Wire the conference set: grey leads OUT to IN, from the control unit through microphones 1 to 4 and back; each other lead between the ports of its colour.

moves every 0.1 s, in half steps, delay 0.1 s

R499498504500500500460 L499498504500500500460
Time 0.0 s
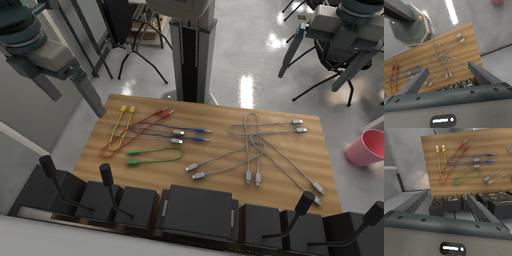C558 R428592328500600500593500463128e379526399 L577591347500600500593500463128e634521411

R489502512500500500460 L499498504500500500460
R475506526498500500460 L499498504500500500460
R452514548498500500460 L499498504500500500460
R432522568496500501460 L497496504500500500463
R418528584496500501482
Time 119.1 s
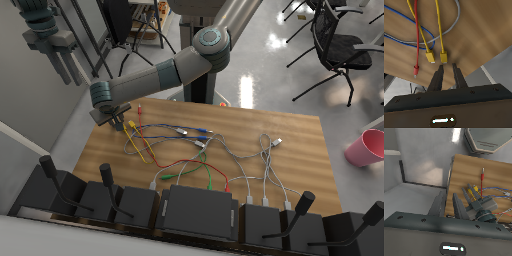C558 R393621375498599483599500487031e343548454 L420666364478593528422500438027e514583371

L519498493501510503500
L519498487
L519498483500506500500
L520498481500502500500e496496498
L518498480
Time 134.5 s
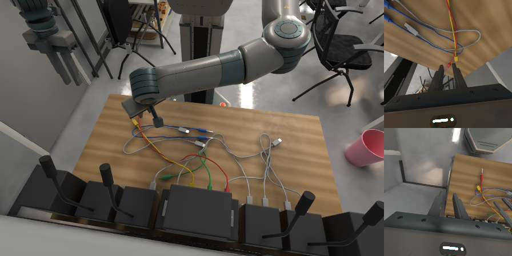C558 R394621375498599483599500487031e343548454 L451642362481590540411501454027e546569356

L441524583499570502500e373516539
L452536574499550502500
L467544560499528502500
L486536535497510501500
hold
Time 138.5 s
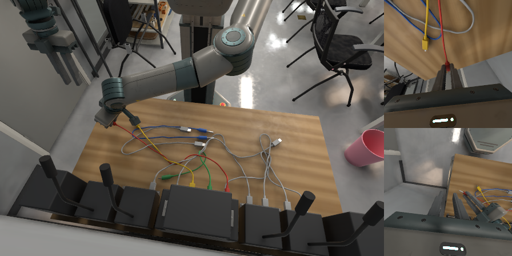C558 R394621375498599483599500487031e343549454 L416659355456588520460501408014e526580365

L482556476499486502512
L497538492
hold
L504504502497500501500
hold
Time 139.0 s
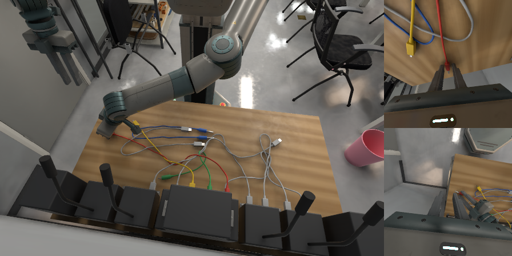C558 R394621375498599483599500487031e343548454 L413666351454587517466500406026e522585368

hold
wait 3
L504496502
L504494502
hold
hold
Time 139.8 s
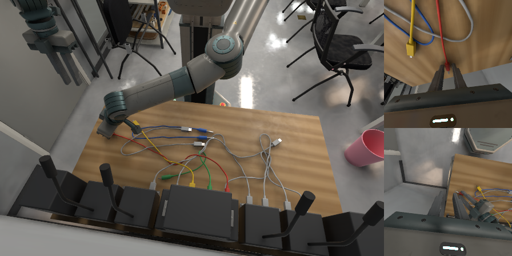C558 R394621375498599483599500487031e343548454 L414666351454587516466500406026e523585367

hold
L505478504
L509456504500502500500e508468488
L529434509498512499500
L549428512499524497500
L566436516498536495500
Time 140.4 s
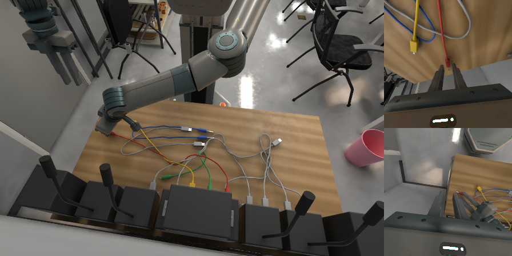C558 R393621375498599483599500487031e343548454 L416659352455588517463499407026e527578364

L571450518498542495500
L574464522498546495500
L575468520498546495500
L576472523498546495500e530480488
L577478523498542495500
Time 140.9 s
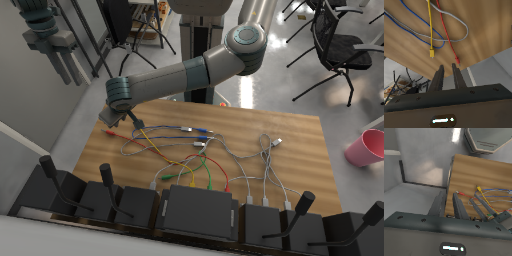C558 R394621375498599483599500487031e343548454 L432649356467590529433500425026e536574360

L562498527497534496500
L543518527499524497500
L523524522
L510514511500506500500
hold
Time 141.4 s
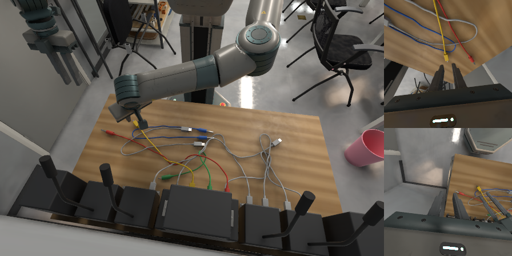C558 R394621375498599483599500487031e343548454 L441651360474590533422500438026e540574358

hold
hold
L504516502497498496500
L502534501495494496500
L500558504494492495500
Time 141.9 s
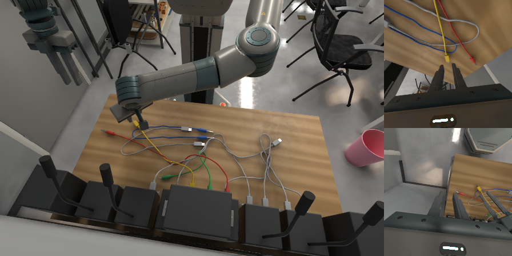C558 R394621375498599483599500487031e343548454 L441654360474591532422500437026e540575359

L499568506495492496500e483530512
L498564510
L496548509
L497528507498500499500
hold
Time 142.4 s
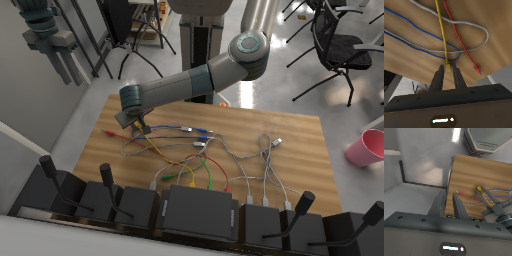C558 R394621375498599483599500487031e343548454 L440666362475592530424501435026e537581361

hold
L502498501500500500474
hold
hold
hold
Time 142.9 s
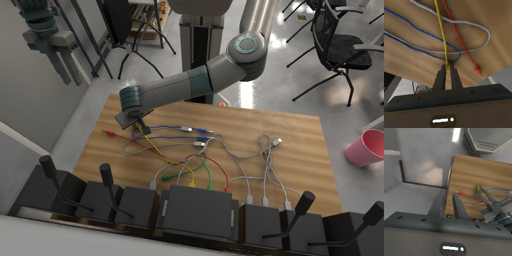C558 R394621375498599483599500487031e343548454 L440666361476592529424501435014e536581361

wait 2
L504474502
L507448499499498502500
L519414492499490502500
L535396486500478500500e555434473
L559394479502460501500e588426469
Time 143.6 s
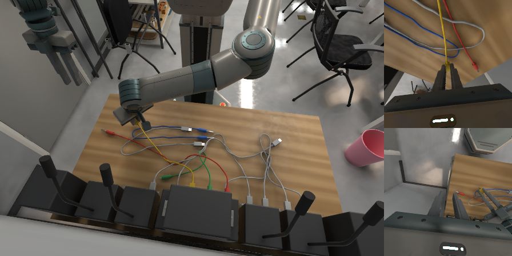C558 R393621375498599483599500487031e343549454 L442655360474593527428500431014e542574358

L577402472502444501500e611426471
L588416469504432502500e626430478
L589426467504428502500
L582434468509426500500
L575442472516428499500
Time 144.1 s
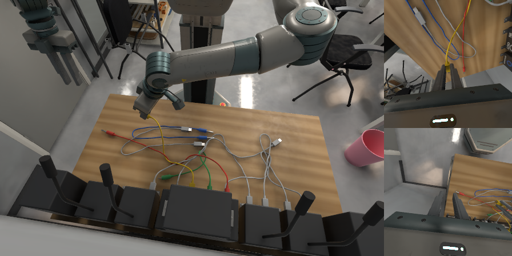C558 R394621375498599483599500487031e343548454 L459637353463592513468501405014e567558353

L570448473525430499500e582468504
Re502496496 L569456471531432499500e579478506
L567464470536434504500
L566470467539434507500
L565474466541436513500
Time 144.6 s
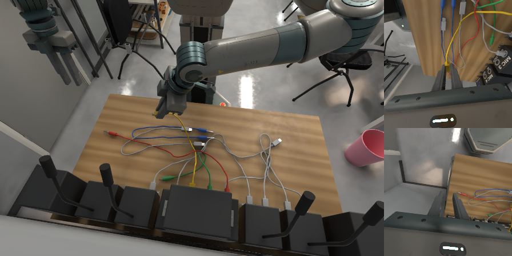C558 R393621375498599483599500487031e343548454 L473628346455589513518523404014e586554355

L565482466541438515500
L563486466542440520500e597534528
L564488464540442523500
L562486463537442529500
L562488463536442532500
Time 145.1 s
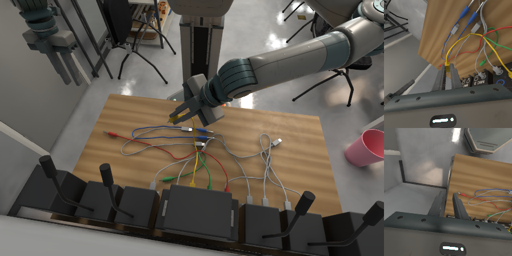C558 R394621375498599483599500487031e343548454 L488624338434574513552557436014e607561361

L564488464534442536500
L564488462532444540500
L566488463530446543500e595562569
Re502506492 L567488461527446546500
L569486457525448550500
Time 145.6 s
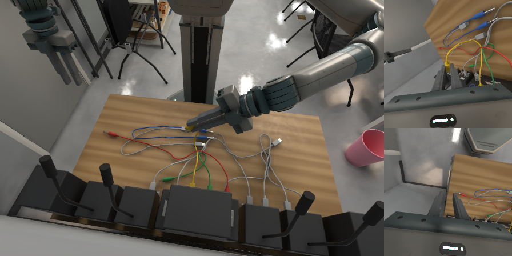C558 R394620375498599483599500487031e343548454 L502622329413549496549583474014e629573375

L570488456522450552500
L567490448517454552500
L560496442512458550500
L553502430511466547500e497630567
L545512415508478548500e459642549
